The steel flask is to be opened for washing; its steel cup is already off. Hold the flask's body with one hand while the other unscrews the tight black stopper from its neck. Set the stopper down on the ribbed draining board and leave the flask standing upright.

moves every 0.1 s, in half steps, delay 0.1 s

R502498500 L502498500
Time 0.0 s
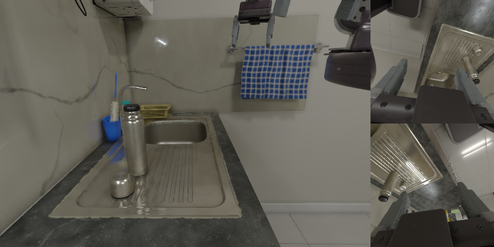C518 R554491425484594471592504462094e611394415 L552485339492596528400494493094e614393315

R493506497507492503500 L494502501497516507500
R480518492516482507500 L482508504495542515500
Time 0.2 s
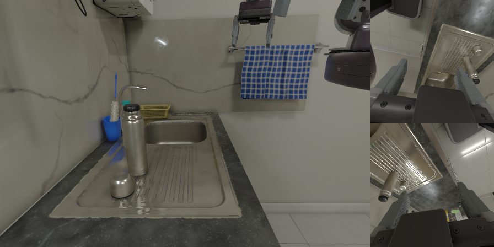C518 R553492425484595472593505464094e610394415 L551485339492596528400492498094e613393315

R465532490525470511500 L470512505491568523500
R450544489534458513500 L459514507489588531500
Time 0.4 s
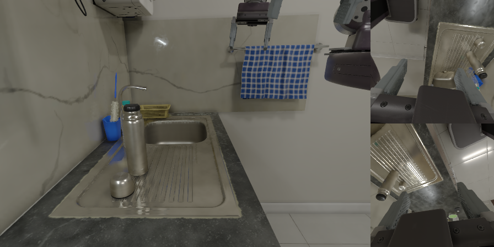C518 R550495424483596479596511475094e608395415 L548486340490596527404484522094e610393316

R444552486540452513500 L455518510485598534500
R441552485542452515500 L455518510483600535500
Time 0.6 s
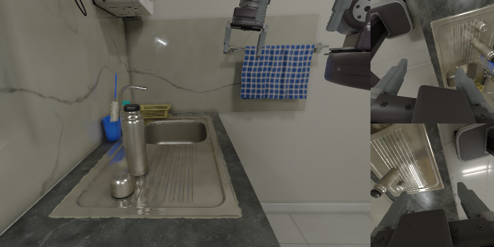C518 R543501423482598491598518495094e602396415 L543489341488596526422475557094e606394316

R438550481538452522500 L455516510481600535500
R434552478529450528500 L457516510481602535500
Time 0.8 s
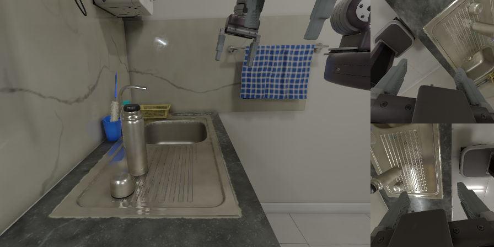C518 R538506422478598499597522511094e599397414 L539490342486596525444472578094e604394317

R433552476524448534500 L457516510479600534500
R433552476523448538500 L458516512476600532500
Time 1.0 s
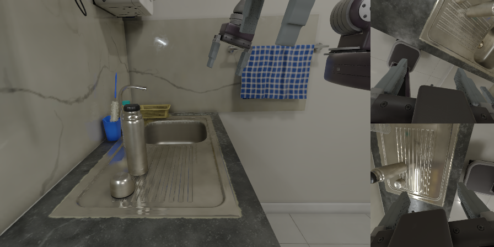C518 R529513419464593504587532537094e589402412 L533493344482596523491475596094e597396319

R431550475525450539500 L458516512474602530500
R433550474525454539500e437562492 L455516510474602530500e481506506
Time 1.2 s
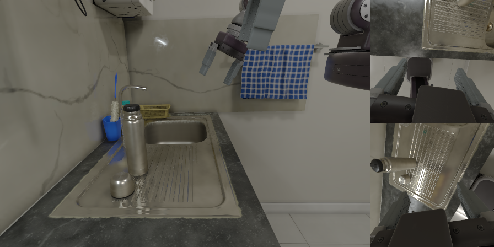C518 R521519416450587504573539556094e582407412 L528494345479595521531486594094e593398320

R433552476527456539500 L457516510472600531500e466514512
R433552474532456540500 L457516510470600529500
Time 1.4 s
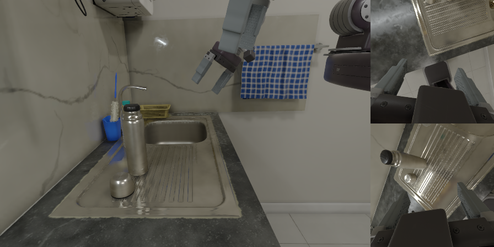C518 R513525413438579503557542571094e574415411 L523496346476595520565500576094e590400321

R431552477534460542500 L458516512470600529500
R432554479536462543500 L458518512467600528500
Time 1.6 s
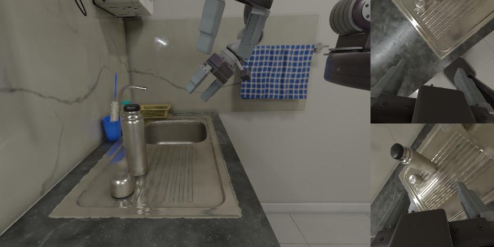C518 R508530411430571502543540581094e570419410 L519498347474595519583512554094e588400322

R432554481539466545500 L457516510465598526500
R432554483541470544500 L457516510465598526500
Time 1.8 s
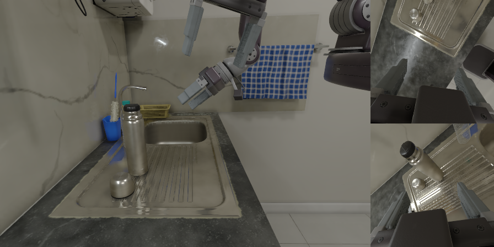C518 R500536409419559500525534591094e562431409 L514500349471594517595526517094e584402324

R439552485540474542500 L458516512465598526500
R446548488537480539500 L457514510463598525500
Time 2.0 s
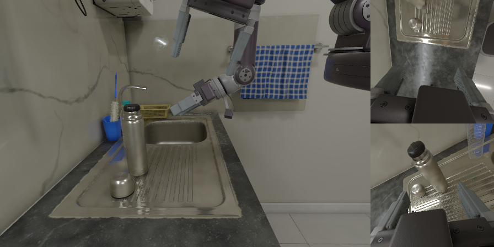C518 R492542407411545499510522597094e555444408 L509502350468593516591535477094e580405325

R457538493532486532500 L457514510460598523500
R469528497526492525500 L458516512458598524500
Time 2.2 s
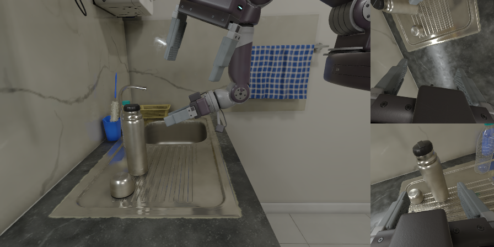C518 R485548406405531498500507600094e551462408 L502504352465592515565535433094e575409327

R483516498516496515500 L463514510462586521500
R496506499 L471510507469568517500
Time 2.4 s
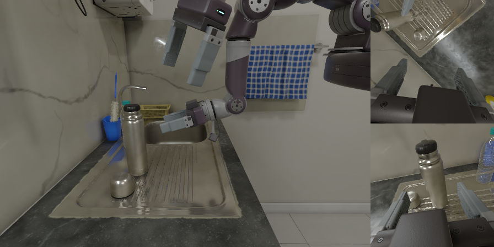C518 R482550405403525498498500600094e550467407 L498506353462592513536527411094e572411329

L482506504480544513500
L496502501491518506500
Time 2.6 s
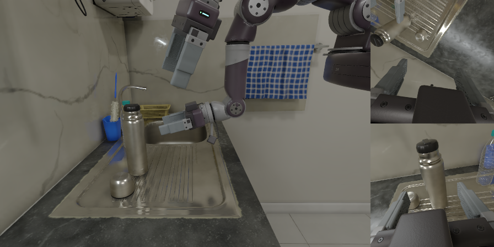C518 R482551405403525498498500600094e550468407 L495507353461591512520522404094e571412329

hold
hold
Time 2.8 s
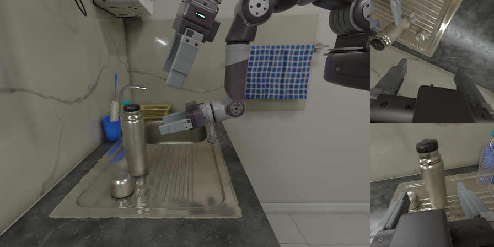C518 R482551405403525498498500600094e550468407 L495507353460591512515520403094e571413329

hold
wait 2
R502496500 L504496499
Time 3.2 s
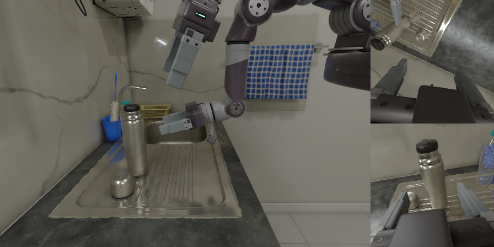C518 R482551406403525498498500600094e550468407 L495507353460591512516520403094e571413329

hold
hold
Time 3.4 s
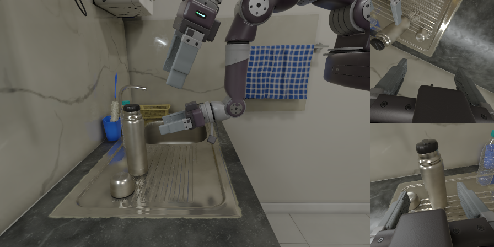C518 R482550406403525498498500600094e550468407 L495507353460591512516520403094e571413329

hold
R484506500 L491506525498508500500
R461516501 L479514552496518501500
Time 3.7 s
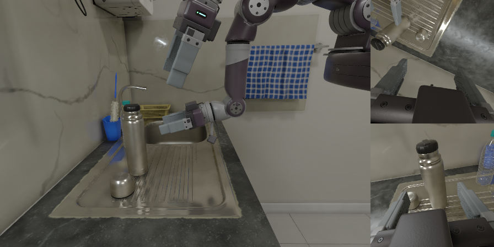C518 R482551406403525498498500600094e550469407 L495507354460591512515520403094e570414330

R441522503 L466526577494526499500
R431524503 L459534598494530499500
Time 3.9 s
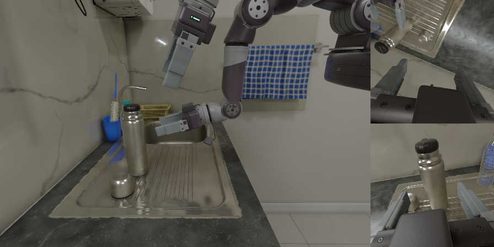C518 R476553406403524498498500600094e549473408 L492509361461591514507518402094e566419335

R427524502 L458540604494532499500
R426520500 L461544601492532500500
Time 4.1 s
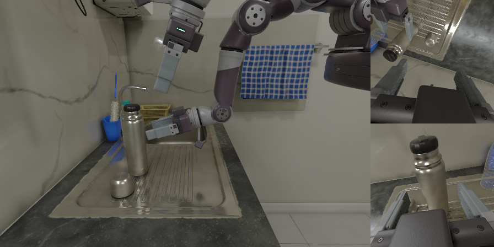C518 R468556406403525498498500600094e547478408 L487514372463592515496515401094e561427341

R434516499 L465546592491530498500
R444512498502500500500 L469544579493526495500
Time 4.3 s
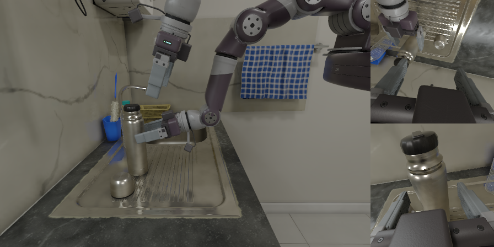C518 R461558406403524498498500600094e547481408 L484517381465592516487512402094e559432344

R458506497 L478538558495518495500
R472504496 L486530538497514497500
